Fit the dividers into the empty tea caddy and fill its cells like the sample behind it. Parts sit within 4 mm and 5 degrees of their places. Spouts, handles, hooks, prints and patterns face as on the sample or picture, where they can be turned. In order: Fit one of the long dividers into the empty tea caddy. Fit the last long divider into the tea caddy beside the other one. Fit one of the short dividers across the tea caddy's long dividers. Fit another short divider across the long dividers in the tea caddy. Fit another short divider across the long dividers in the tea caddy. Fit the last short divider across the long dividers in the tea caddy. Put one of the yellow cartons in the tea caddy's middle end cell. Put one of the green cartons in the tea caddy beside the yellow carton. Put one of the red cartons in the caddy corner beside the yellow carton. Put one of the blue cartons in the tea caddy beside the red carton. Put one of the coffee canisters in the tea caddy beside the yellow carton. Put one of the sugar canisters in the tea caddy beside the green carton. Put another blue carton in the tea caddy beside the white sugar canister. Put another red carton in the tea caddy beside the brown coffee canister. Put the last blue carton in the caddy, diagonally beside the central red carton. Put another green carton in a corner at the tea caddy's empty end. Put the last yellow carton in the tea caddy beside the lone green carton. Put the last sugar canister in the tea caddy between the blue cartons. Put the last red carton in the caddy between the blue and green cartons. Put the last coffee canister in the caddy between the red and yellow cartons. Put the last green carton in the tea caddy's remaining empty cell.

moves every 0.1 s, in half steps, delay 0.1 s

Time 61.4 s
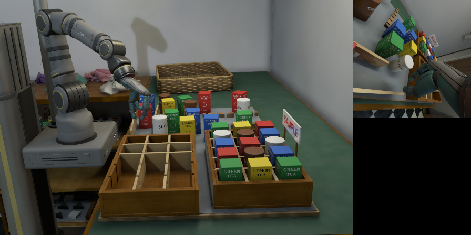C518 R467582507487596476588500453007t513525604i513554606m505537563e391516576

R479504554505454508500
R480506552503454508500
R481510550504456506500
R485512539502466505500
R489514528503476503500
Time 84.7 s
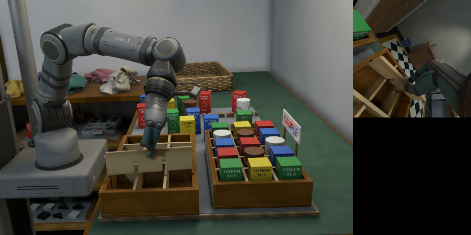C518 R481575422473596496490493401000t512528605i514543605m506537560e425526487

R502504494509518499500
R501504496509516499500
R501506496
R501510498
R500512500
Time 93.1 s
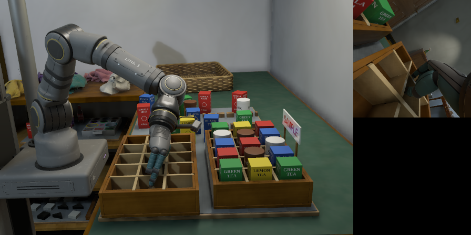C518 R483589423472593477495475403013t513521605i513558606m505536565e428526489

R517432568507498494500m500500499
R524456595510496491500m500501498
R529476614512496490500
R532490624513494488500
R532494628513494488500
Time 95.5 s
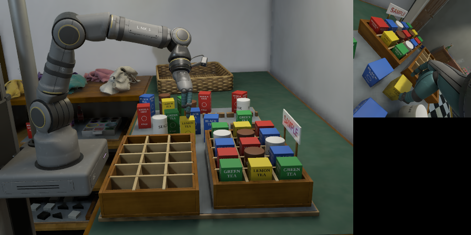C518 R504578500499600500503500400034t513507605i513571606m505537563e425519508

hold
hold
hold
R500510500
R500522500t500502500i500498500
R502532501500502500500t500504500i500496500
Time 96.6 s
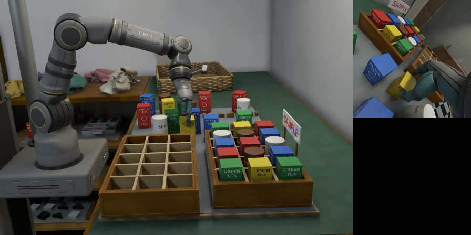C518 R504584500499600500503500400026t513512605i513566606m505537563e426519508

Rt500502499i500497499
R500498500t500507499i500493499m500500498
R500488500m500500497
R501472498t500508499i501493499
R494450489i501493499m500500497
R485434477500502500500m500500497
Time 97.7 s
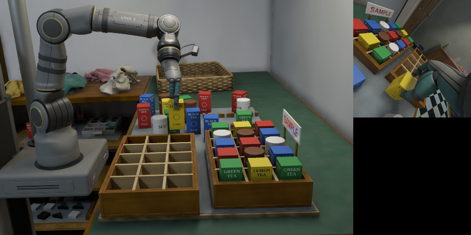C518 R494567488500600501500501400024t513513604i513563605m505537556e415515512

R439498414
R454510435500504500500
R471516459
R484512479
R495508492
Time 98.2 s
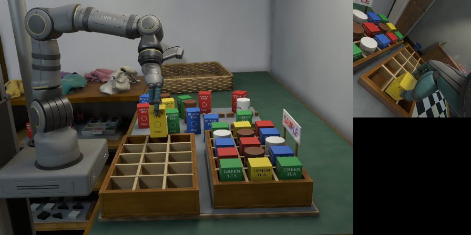C518 R484568474500600501497501400024t513513604i513563605m505537555e406514518

R499502497
hold
hold
R503510499
R503520499
R503538499
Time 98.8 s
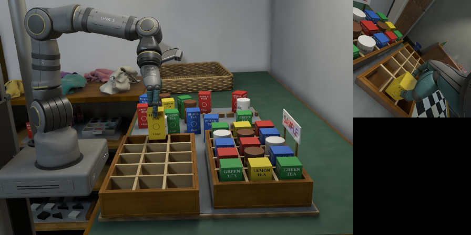C518 R483569473500600501497501400024t513513604i513563605m505537555e405514518

R501548498499500502500
R501554498
R503550497
R503540497
R501530498t501505499i501495499
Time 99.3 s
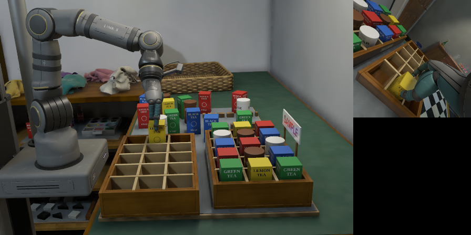C518 R483578473499600500497500400024t513513604i513563605m505537555e407514517

R501518498t500502500i500498500
Rt500499500i500501500
Rt500499500i500501500
Rt500498500i500502500
Rt500498500i500503500
Rt500495500i500506500m500500501
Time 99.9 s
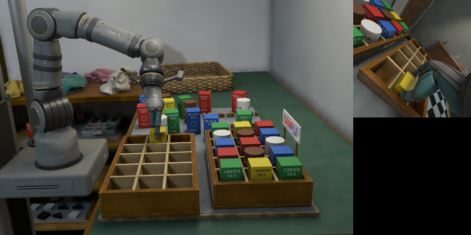C518 R483582473499600500497500400027t513511604i513565605m505537555e408514516

Rt500497500i500505500m500500504
Ri500503500m500500505
Rm500500505
Rm500500504
hold
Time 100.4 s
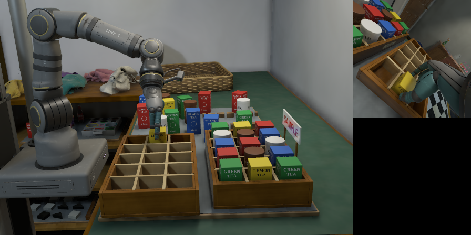C518 R483582473499600500497500400033t512508604i513570605m505536559e408514516

hold
R500488500m500500501
R500474504t500499500i500501500
R504458519
R507454537500498500500
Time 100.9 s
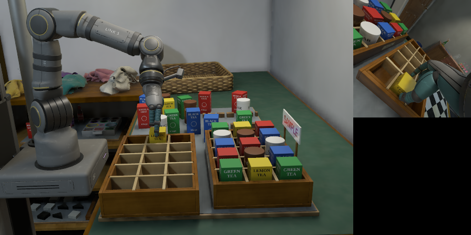C518 R483580473499600500497500400033t512508604i513571605m505536562e408514516

R514466565500494500500
R517482590500492500500
R520496610500490500500
R521504619500488500500
R521506624500488500500
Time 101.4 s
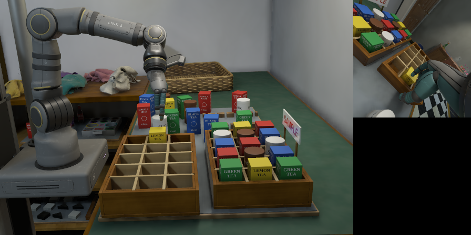C518 R487575490500600500502500400034t512507604i513571605m505536562e406514519

R521506624500488500500
R521508617502490501500
R519510606503490499500
R516514581503492499500
R510514553e531506486
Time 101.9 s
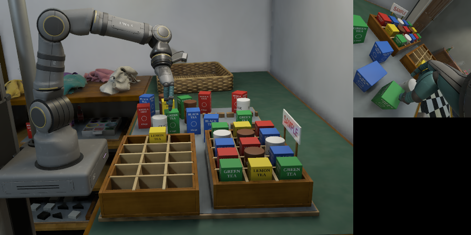C518 R491576515500600500510500401034t512507604i513571605m505536562e412514517

R505512526500498500500
R503506510
hold
hold
hold
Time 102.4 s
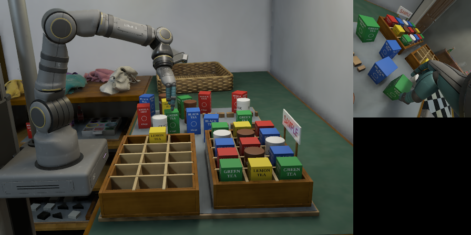C518 R492578520500600500512500401034t512507604i513571605m505536562e416515515

R501510496
R500522496t500503500i500497500
R500532496500502500500t500505500i500495500
R500532496t500505500
R501522498t500505500i500495500
R501510498t500504500i500495500
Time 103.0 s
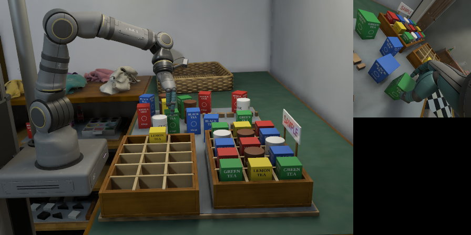C518 R492583520500600500511500401028t513511604i513567605m505536562e418516514

Rt500504500i500495500
Rt500501500i500498500
Rt500505499i500495499m500500499
R500498500t501506499i501493499m500500497
R500488500t501507499i501492499
R501470498m500500497
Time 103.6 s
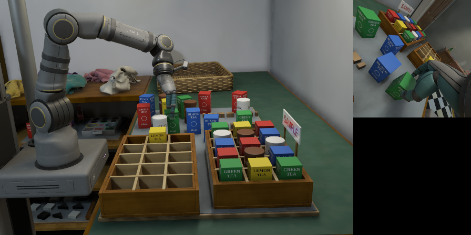C518 R492584520500600500511500401024t513513604i513564605m505536561e418516514

R501438498m500500497
R501410496t500507499
R497394490m500500497
R490394477500502500500
R479416454500504500500
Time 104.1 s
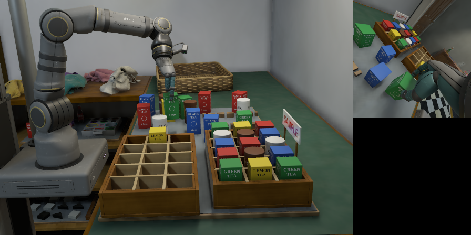C518 R492568519500600500511500401024t513514604i513564605m505537556e414515516

R468444432499506502500m500501498
R456470408499508502500
R449484393500510500500
R444492384500510500500
R441496381500510500500
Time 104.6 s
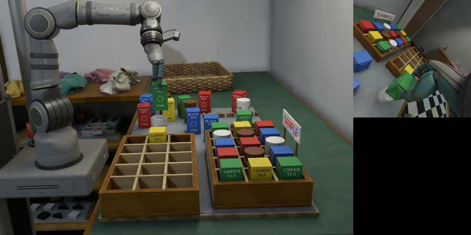C518 R483558502500600500505500400024t513514604i513564605m505538554e402514523

R441504381500510500500
R444514384500510500500
R451532398499508502500
R461548418499508502500
R475552448
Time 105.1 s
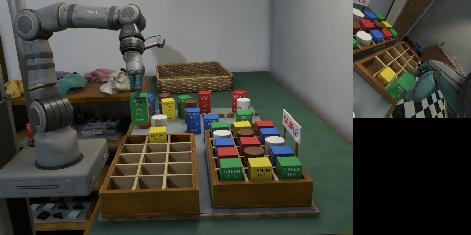C518 R471561478500600501499501400024t513514604i513564605m505538554e394515528

R487544472
R497528490
hold
hold
hold
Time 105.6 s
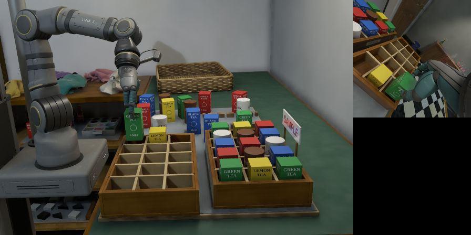C518 R468568474500600500497500400024t513514604i513564605m505538554e394515528

R501500498
R501502498
R501510496
R501520496498500499500
R501534496
R501546498
R503552499
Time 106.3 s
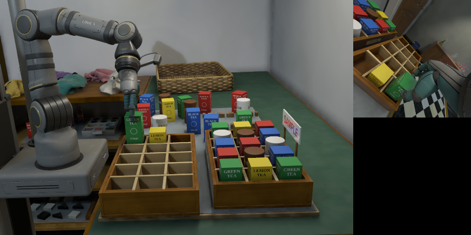C518 R468571473500600499497499400024t513514604i513564605m505538554e394515528

R503550499
R501540498
R501530498t500505500i500495500
Rt500502500i500498500
R502508501t500499500i500501500
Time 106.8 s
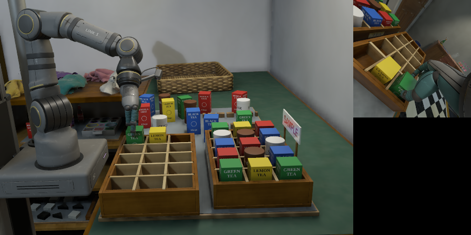C518 R468581473500600499497499400024t513514604i513564605m505538554e396515527

Rt500499500
Rt500498500i500502500
Rt500497500i500502500
Rt500496500i500505500m500500501
Rm500499504
Rm500500505
Rm500500505
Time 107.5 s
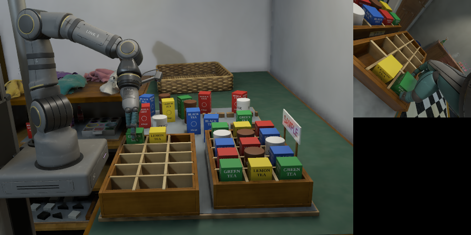C518 R468582473500600499497499400031t513509604i513569606m505537555e396515527

Rm500500504
Rm500499503
hold
Rm500500501
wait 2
R502486501
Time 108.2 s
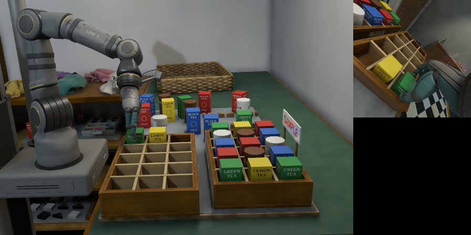C518 R468582473500600499497499400033t513508604i513570606m505537562e396515527

R504470506500496500500t500499500i500501500
R513452522500490500500e490504515
R524442543500482500500
R539452573499472502500
R553468597501462503500
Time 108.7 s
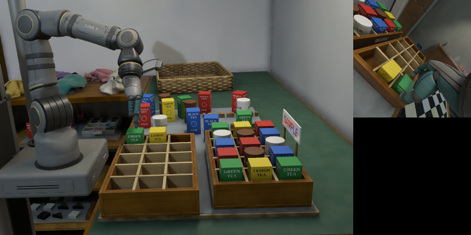C518 R471574478500600499504499400034t513507604i513571606m505537562e394515529

R560488611502456501500
R563498616502454501500
R564504619502454501500
R564506619502452501500
R564506619503452499500
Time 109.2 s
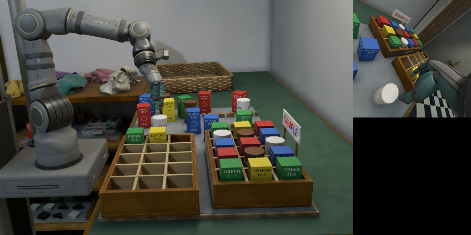C518 R483572499499600499532499405034t513507604i513571606m505537562e394515528

R564506619501452498500
R564506619501454498500
R564506619502454501500
R564504619502454501500
R564504619503454499500
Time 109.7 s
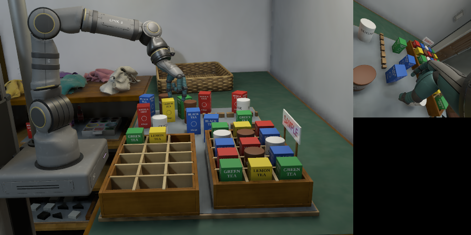C518 R498573528499600499565500424034t513507604i513571606m505537562e404514522

R564506619503452499500
R562506618503452499500
R562506618503452499500
R563506616501454498500e601542498
R561508614501456498500
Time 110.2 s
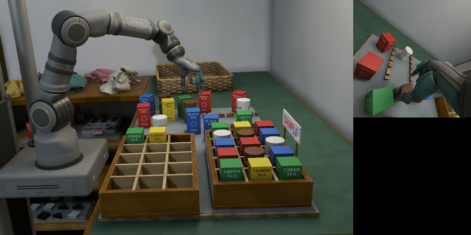C518 R512574553499600500588501452034t513507604i513571606m505537562e424518516

R559512604501458498500
R544514581501468498500
R531514555501478498500
R515510527500488500500
hold
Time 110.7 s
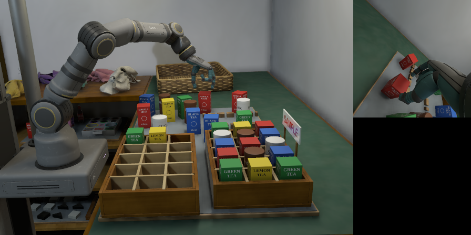C518 R522577572500600500597500475034t513507604i513571606m505537562e441527519

hold
hold
R501510496
R501522496t500503500i500498500
R500530496t500506500i500496500
R500530496503500499500
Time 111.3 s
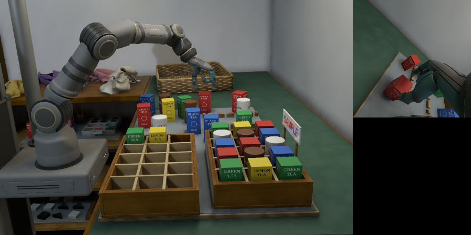C518 R522579572500600500597500476033t513508604i513571606m505537562e442528520

R500520496t500505500i500496500
Rt500504500i500495500
R501504498t500504500i500495500
Rt500499500i500499500
Rt500504499i500495499m500500499
R500498500t501506499i501494499m500500497
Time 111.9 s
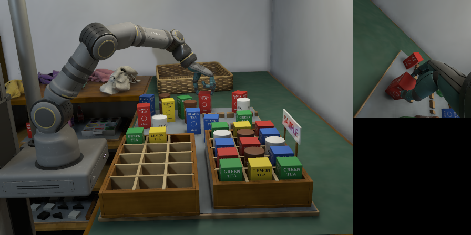C518 R523583572500600501597500476025t513513604i513566606m505537562e442528519

R500484500t501508499i501493499
R500466496m500500497
R499446474500498500500m500500497
R501432447500496500500
R501430415500494500500t500507499m500500497e457470456
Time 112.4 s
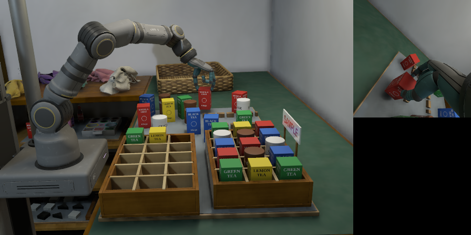C518 R522577570500600501597500477023t513514604i513565605m505537558e441527519

R500436389500494500500e447468448
R497446373500494500500
R494454365500492500500
R488462363497492501500
R485470361497492501500
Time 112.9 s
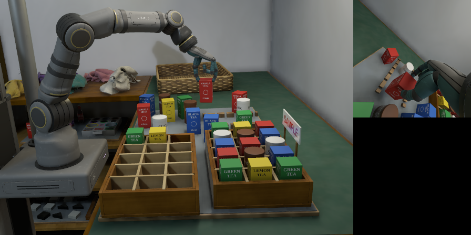C518 R522565546500600501598500482023t513515604i513565605m505537555e429520509

R478478361499492502500i500493499m500501499e426478491
R474482361500492500500e428480504
R468488359500492500500e435482535
R466494359499492502500e451486578
R464502360499494502500e473494586
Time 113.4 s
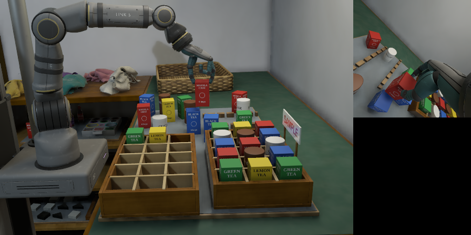C518 R516560517500600500599500488024t513515604i512564605m505538554e412515509

R459504362500494500500
R453508366501492498500
R448512369501492498500
R445522374500492500500
R447528386499492502500
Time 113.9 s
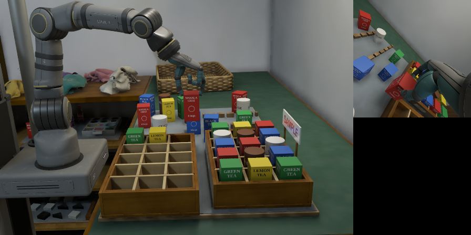C518 R505562488500600501600500493024t513515604i512564605m505538554e408514520

R457528411
R471526442499496502500
R485516471
R494508487
hold
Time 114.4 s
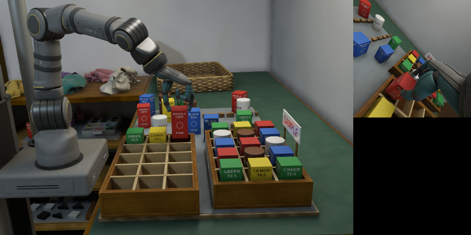C518 R498567473500600500600500497024t513515604i512564605m505538554e408514515

hold
hold
R502500501
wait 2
R501500503
hold
R502500501
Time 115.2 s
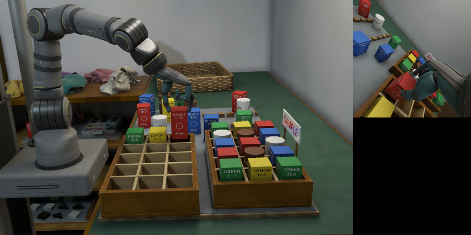C518 R498567473500600500600500497024t513515604i512564605m505538554e408514515

hold
hold
hold
R500510500
R500522500
R501536498
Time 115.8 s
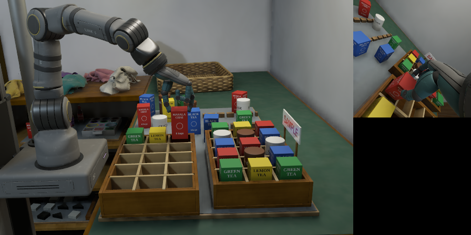C518 R498568473500600500600500497024t513515604i512564605m505538554e408514515

R501546496501500498500
R501552496
R501552498t499506499i501493499
R501542498
R501530498t499505500i501495500
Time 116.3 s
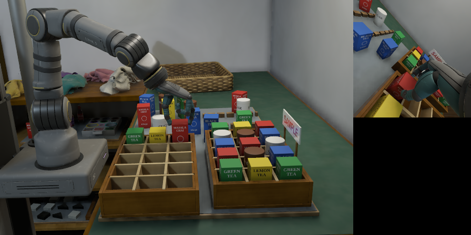C518 R498577472500600501600500497024t513514604i512564605m505538554e408514512

R501516498t500502500i500499500
Rt501500500i500501500
R500502500t501499500i499501500
Rt501498500i500502500
Rt501498500i500502500
hold
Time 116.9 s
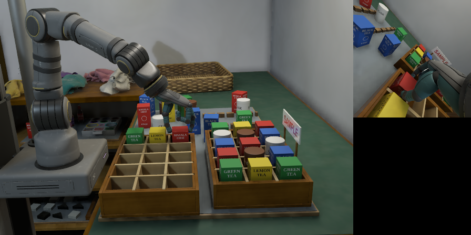C518 R498581472500600501600500497026t512513604i512566605m505538554e408514511

Rm500500501
Rt500499500m500499504
Rm500499506
Rm500499506
hold
Rm500500502
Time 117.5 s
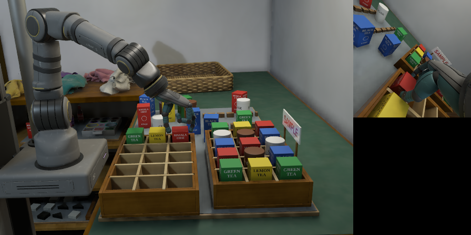C518 R498581472500600501600500497028t513511604i512568605m505536560e408514511

Rm500500501
Rm500500501
hold
hold
R501500498
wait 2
R501488503
R502476507t500497500i500503500
R507468526500498500500t500496500i500504500
R511468549
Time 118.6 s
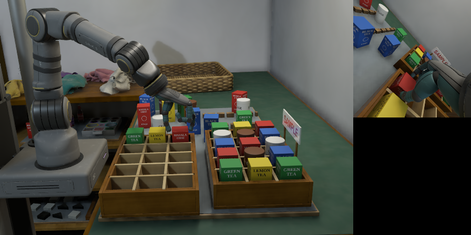C518 R498581472500600501600500497028t513511604i512568605m505536562e408514512

R517478577
R522490600500498500500e496502561
R525498614e497504563
R525502619500498500500e497506559
R525502619500496500500e494506549
